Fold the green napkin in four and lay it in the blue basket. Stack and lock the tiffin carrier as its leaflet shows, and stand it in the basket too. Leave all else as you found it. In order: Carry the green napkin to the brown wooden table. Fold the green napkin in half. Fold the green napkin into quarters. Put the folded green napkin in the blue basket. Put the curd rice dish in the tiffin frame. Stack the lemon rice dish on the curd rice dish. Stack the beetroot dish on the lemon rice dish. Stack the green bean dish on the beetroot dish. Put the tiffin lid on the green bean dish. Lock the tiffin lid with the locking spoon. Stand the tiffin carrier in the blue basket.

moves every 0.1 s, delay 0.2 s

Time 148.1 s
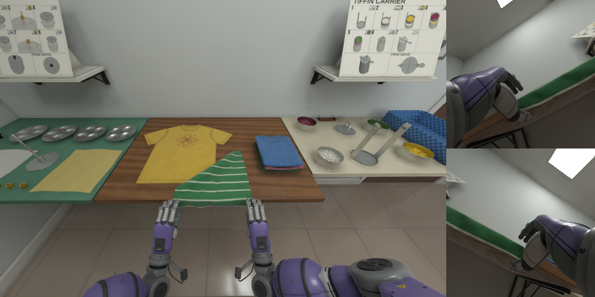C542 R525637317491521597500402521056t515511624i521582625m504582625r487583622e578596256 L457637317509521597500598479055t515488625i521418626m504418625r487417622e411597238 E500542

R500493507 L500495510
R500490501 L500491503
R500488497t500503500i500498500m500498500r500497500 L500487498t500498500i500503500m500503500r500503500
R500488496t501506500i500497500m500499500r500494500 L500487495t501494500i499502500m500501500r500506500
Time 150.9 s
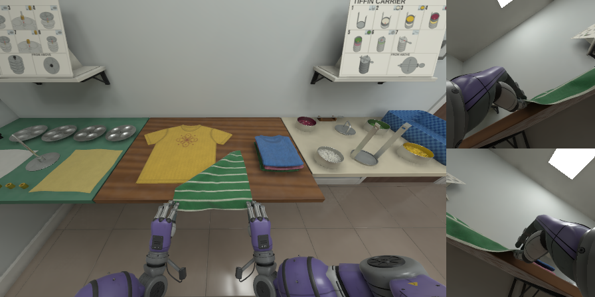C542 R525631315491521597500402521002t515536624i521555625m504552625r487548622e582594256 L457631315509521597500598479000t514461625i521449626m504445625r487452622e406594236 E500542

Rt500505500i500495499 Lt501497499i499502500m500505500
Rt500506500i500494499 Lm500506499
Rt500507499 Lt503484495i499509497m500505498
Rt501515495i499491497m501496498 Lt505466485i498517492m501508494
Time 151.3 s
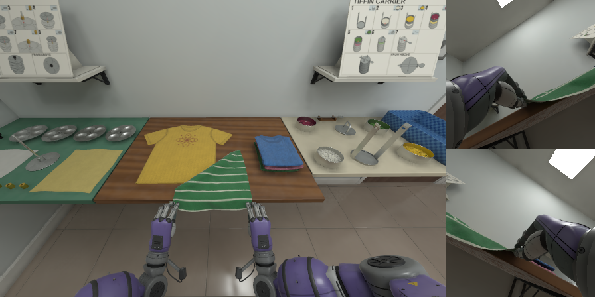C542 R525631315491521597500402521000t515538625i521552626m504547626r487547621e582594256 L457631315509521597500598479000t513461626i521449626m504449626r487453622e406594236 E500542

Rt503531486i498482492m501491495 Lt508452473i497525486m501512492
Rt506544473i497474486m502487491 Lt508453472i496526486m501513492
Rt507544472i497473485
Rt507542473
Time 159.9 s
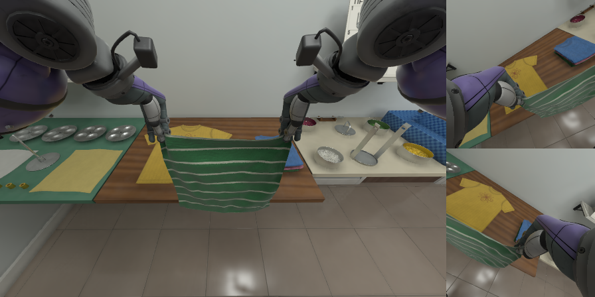C542 R536550315491598485500515599000t514545623i522550626m504548625r487547621e608525274 L467550315508598485500485401000t511452623i522451625m502446627r487453622e397531280 E500542

R500498498 L500497498499500500500e499495499
hold
R500500500
hold
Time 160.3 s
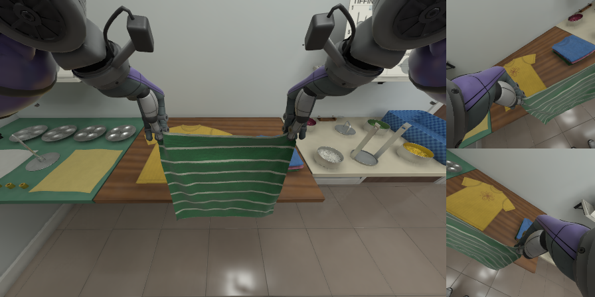C542 R537548314491598483500517599000t514545623i522550626m504548625r487547621e608524274 L467548314508598483500483401000t511452623i522451625m502446627r487453622e397528279 E500542

hold
hold
hold
hold
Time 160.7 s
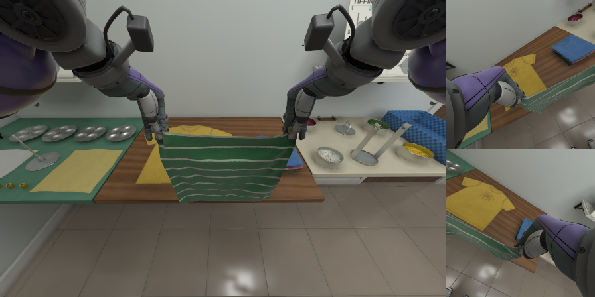C542 R537548314491598483500517599000t514545623i522550626m504548625r487547621e608524274 L467548314508598483500483401000t511452623i522451625m502446627r487453622e397528279 E500542

hold
hold
hold
hold
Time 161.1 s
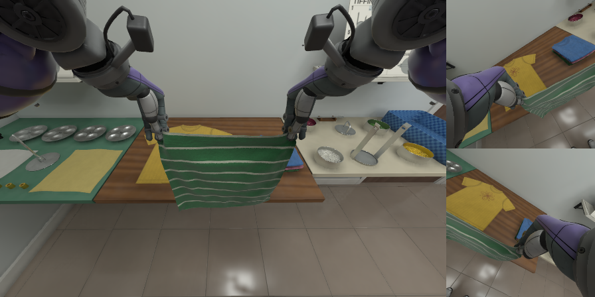C542 R537548314491598483500517599000t514545623i522550626m504548625r487547621e607524274 L467548314508598483500483401000t511452623i522451625m502446627r487453622e397528279 E500542

hold
hold
hold
hold
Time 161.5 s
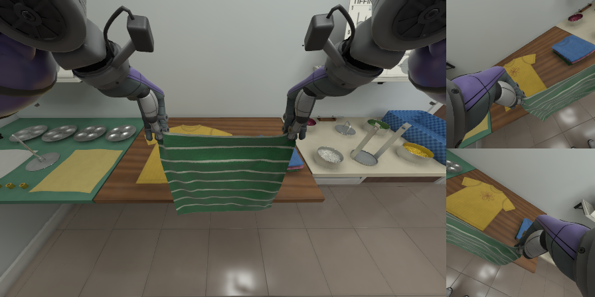C542 R537548314491598483500517599000t514545623i522550626m504548625r487547621e608524274 L467548314508598483500483401000t511452623i522451625m502446627r487453622e397528279 E500542

hold
hold
hold
hold
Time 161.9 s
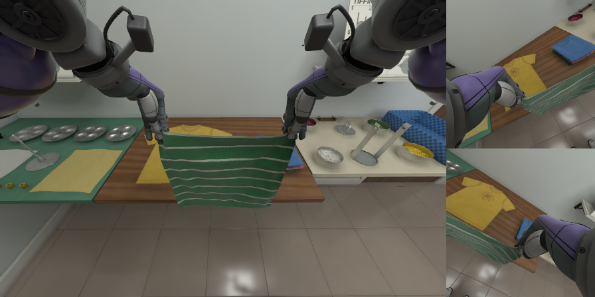C542 R537548314491598483500517599000t514545623i522551626m504547625r487547621e608524274 L467548314508598483500483401000t511452623i522451625m502446627r487453622e397528279 E500542

hold
hold
hold
hold
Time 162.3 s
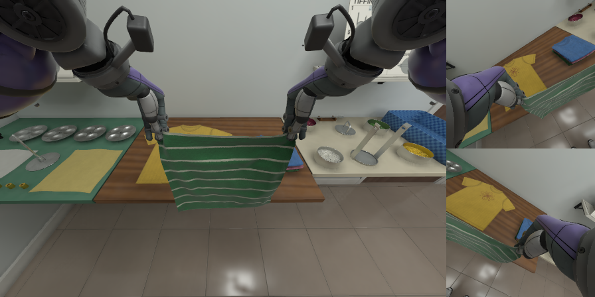C542 R537548314491598483500517599000t514545623i522551626m504547625r487547621e607524274 L467548314508598483500483401000t511452623i522451625m502446627r487453622e397528279 E500542

hold
hold
hold
hold
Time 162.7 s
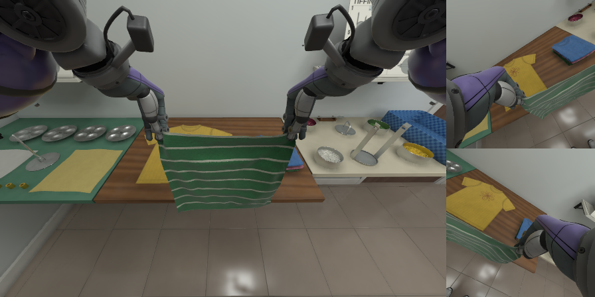C542 R537548314491598483500517599000t514545623i522551626m504547625r487547621e607524274 L467548314508598483500483401000t511452623i522451625m502446627r487453622e397528279 E500542

hold
hold
hold
hold
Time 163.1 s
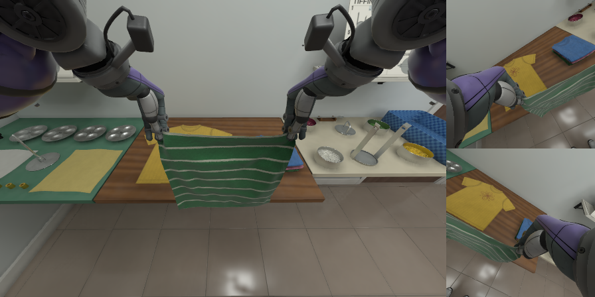C542 R537548314491598483500517599000t514545623i522551626m504547625r487547621e607524274 L467548314508598483500483401000t511452623i522451625m502446627r487453622e397528279 E500542

hold
hold
hold
hold
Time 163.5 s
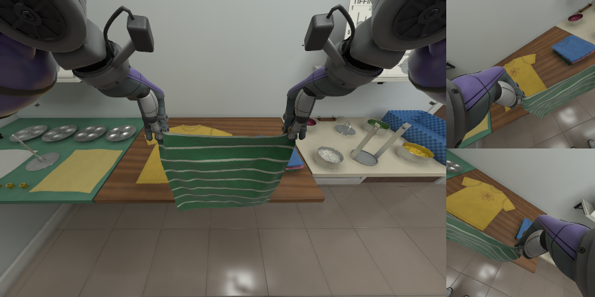C542 R537548314491598483500517599000t514545623i522551626m504547625r487547621e607524274 L467548314508598483500483401000t511452623i522451625m502446627r487453622e397528279 E500542

hold
hold
hold
hold
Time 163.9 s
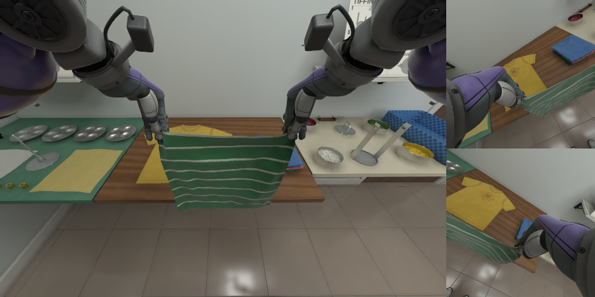C542 R537548314491598483500517599000t514545623i522551626m504547625r487547621e607524274 L467548314508598483500483401000t511452623i522451625m502446627r487453622e397528279 E500542

hold
R500509500 L500509500
R501520499 L500520500
R501531499 L500532499
R501538500500501500500 L501538500
R502542504501501500500 L501541505501500499500
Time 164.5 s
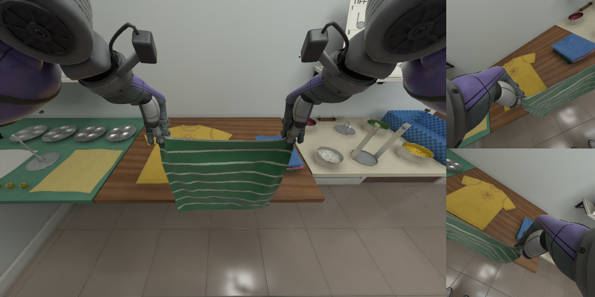C542 R537553313491598483500517599000t514545623i522551626m504547625r487547621e609528272 L467554314508598483500483401000t511452623i522451625m502446627r487453622e396532278 E500542

R502539512502500500500 L500539512502500499500
R501531523504500500500 L500531523504500500500
R500525532506500500500e496511504 L500524532506500500500
R500517537507500500500e495507506 L500517537507500500500
